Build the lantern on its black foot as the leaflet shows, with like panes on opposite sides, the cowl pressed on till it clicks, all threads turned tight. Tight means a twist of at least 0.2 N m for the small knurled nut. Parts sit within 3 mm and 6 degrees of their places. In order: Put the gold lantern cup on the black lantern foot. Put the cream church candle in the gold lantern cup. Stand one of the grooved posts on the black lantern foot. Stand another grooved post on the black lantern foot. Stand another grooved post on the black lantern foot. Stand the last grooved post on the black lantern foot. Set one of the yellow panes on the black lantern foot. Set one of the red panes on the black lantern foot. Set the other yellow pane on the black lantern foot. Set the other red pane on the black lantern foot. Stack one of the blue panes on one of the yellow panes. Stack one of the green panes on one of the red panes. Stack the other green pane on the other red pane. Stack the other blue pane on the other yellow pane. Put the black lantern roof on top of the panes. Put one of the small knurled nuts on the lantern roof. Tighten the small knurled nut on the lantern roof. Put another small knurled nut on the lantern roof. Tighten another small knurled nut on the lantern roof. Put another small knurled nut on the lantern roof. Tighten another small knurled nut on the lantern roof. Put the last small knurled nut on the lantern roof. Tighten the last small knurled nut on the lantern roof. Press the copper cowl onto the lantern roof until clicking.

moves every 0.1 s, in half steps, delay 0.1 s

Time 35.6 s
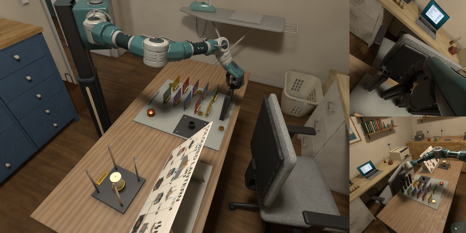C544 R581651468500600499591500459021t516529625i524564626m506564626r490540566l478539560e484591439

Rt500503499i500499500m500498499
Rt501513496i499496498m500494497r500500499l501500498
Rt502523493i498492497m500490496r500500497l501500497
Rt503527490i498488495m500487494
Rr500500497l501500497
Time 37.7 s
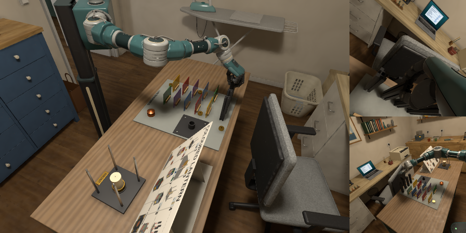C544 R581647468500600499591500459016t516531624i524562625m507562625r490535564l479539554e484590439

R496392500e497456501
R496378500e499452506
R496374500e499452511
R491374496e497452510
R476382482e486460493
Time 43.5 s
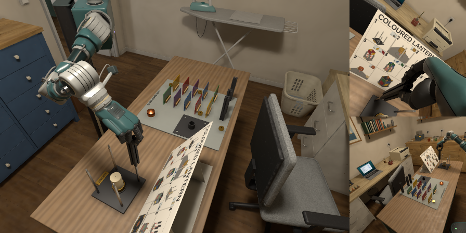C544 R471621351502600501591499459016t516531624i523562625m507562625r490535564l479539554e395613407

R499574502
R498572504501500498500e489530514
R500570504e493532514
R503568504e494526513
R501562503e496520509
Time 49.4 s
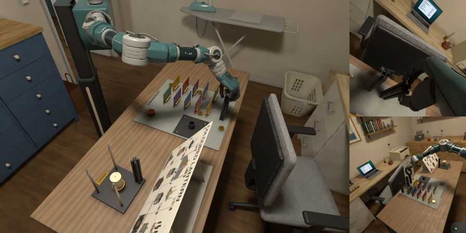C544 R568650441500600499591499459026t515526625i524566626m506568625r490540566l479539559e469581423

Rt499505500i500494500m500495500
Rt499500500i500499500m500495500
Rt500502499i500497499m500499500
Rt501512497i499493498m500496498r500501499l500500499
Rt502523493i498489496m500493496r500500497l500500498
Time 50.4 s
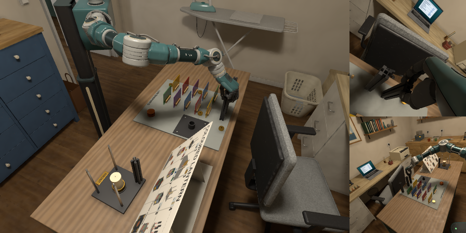C544 R568651441500600499591499459016t514530625i525561626m506562625r491540562l479539556e469582423

hold
hold
Rr500498502
Rr500498502
Rr500498502
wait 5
Re499516497
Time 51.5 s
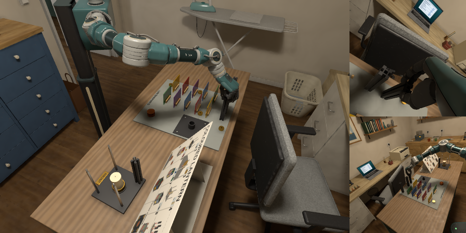C544 R568651441500600499591499459016t514530625i525561626m506562625r491535565l480540555e469582423

Re496532494
Re498538495
R497496501e496540494
R497496501
hold
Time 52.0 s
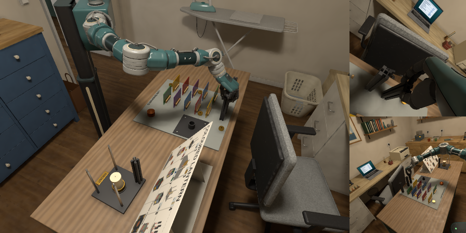C544 R568651441500600499591500459016t514530625i525561626m506562625r491535565l480540555e468589421

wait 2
R497496501
hold
R497496501
hold
R497496501
R497494501
R497486501
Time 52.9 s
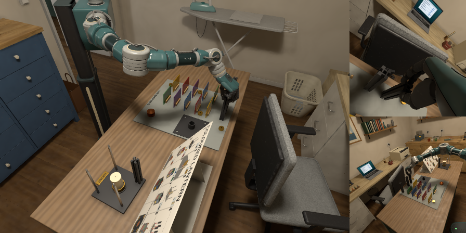C544 R568651441500600499591499459016t514530625i525561626m506562625r491535565l480540555e468590421

R497474501
R496446503
R496418503
R496396503499500497500
R496382500
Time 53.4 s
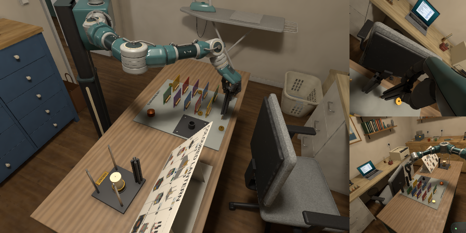C544 R568638441501600499591499459016t514530625i525561626m506562625r491535565l480540555e467587420

R494374499500502500500e514526509
R490374497
R470380483499510502500
R449386471500518500500
R425418457500526500500e492532489
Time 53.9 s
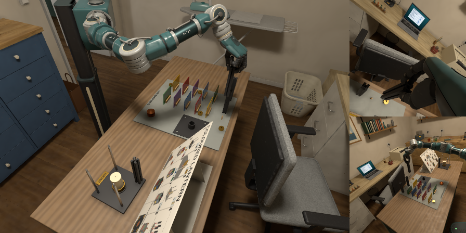C544 R565607439501600499589499455016t514530625i525561626m506562625r491535565l480540554e468586421

R407448444500534500500
R392478433499542502500
R389486431497542501500
R392496435499540502500
R393498436499540502500
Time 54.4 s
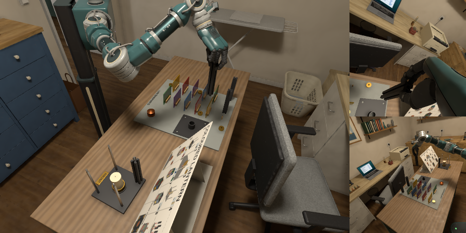C544 R540597423501600499570498429016t514530625i525561626m506562625r491535565l480540554e457590413

R393500437500540500500
R393500437500540500500
R393498436499540502500
R393498436499540502500
R403500443500536500500e411486486
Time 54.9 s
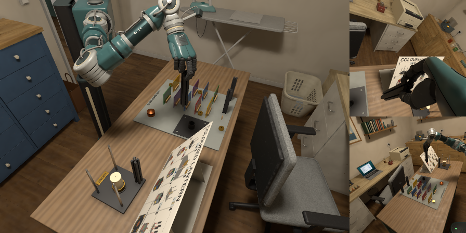C544 R512597405501600499540498408016t514530625i525561626m506562625r491535565l480540554e435589404

R415498450500532500500e418476491
R421498453499530502500e424470497
R412498449501532503500e408456502
R400498441502536501500e389432513
R394496438500538500500e384410529
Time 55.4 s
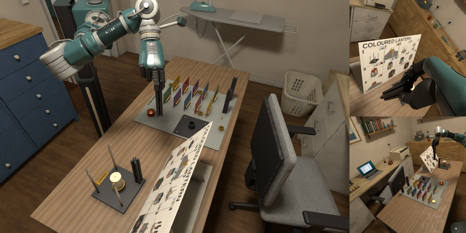C544 R488597390500600499510499401016t514530625i525561626m506562625r491535565l480540554e412582402

R393496437500538500500e392400544
R397496437500540500500e409398556
R397496437500540500500e429416555
R397496437498540499500e444454542
R401500437498538499500
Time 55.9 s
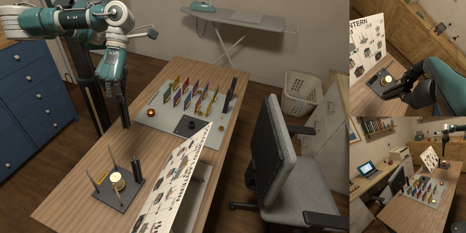C544 R460597373500600499474499403016t514530625i525561626m506562625r491535565l480540554e386557414

R422524449500530500500
R449544469500520500500
R477546487
R496534500499502502500
R502516505
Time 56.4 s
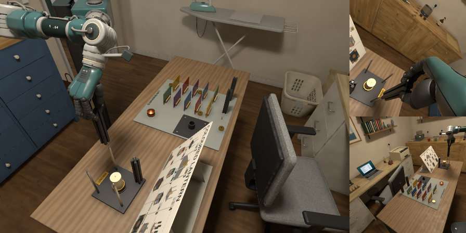C544 R444605363501600499455499411016t514530625i525561626m506562625r491535565l480540554e377557418

R502504505
hold
hold
hold
hold
R505498504
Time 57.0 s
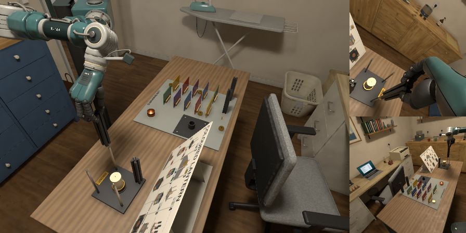C544 R444606363500600499455499410016t514530625i525561626m506562625r491535565l480540554e377558418

hold
hold
hold
R502500501500502500500
R504504500500506500500
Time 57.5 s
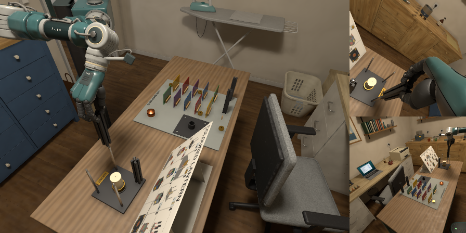C544 R445606363500600499455499410016t514530625i525561626m506562625r491535565l480540554e378558417

R506506501500506500500
R505506503500504500500
R503506504
R501508503500502500500
R501508503
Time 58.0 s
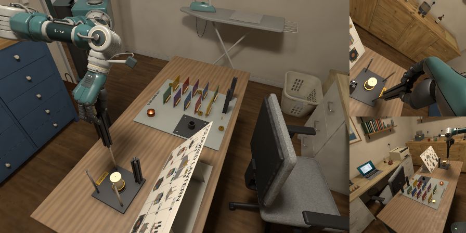C544 R446608363500600499452499412016t514530625i525561626m506562625r491535565l480540554e379558416

R501506503
hold
R501500503
hold
hold
R498508504
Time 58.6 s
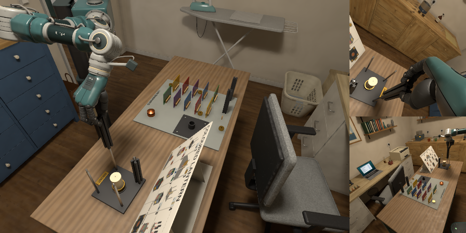C544 R446610363500600499452499412016t514530625i525561626m506562625r491535565l480540554e380558416

R498518504
R497530501501500498500
R499542502
R499558502
R501568503
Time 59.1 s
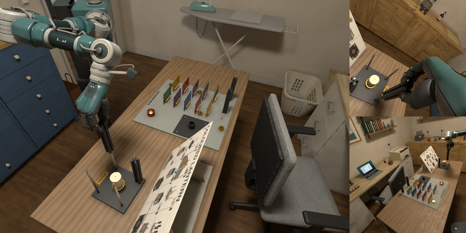C544 R445618363501600499452500412016t514530625i525561626m506562625r491535565l480540554e379560416

R501572503
R501572503
R501572503
R500572504
R501568503
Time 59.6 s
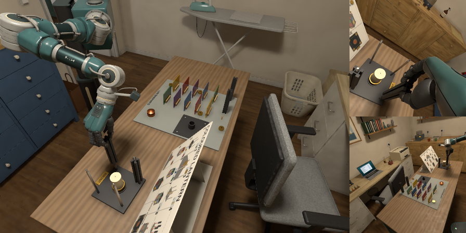C544 R445638362501600499452500412016t514530625i525561626m506562625r491535565l480540554e382564413

R501560503
R501542503
R499524502
R499510502
hold
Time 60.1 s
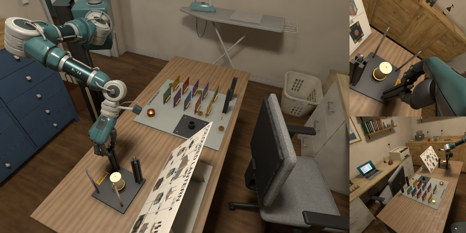C544 R445650362501600499452500412016t514530625i525561626m506562625r491535565l480540554e385567410

hold
R501500503t502514496i498493498m500494498r500499501
Rt500501500i500500501m500499500r500500501
R501498503t500499500i500501500m500501500r500500499
R501496503t500498500i500501500m500502500r500501499
R501486503t500498500i500502499m500502500
R500470504t500498500i500503500m500503500e489500504
R500450504t501493499i500510499m500508500r500502500l500500502
